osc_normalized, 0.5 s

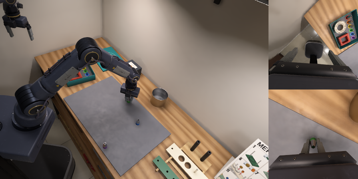R 331 -628 897, 0 0 -100, -21 -98 0, 23. L 472 57 1154, 0 0 -100, 0 -100 0, 110. Base. Camera -399 -638 1791, 68 -1 -73, 11 -99 12

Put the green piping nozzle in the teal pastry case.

[0.162, 0.247, 0.369, -0.008, 0.010, 0.012, 0.66, 0.000, 0.000, 0.000, 0.000, 0.000, 0.000, -1.00, 0.000, 0.000, 0.000]
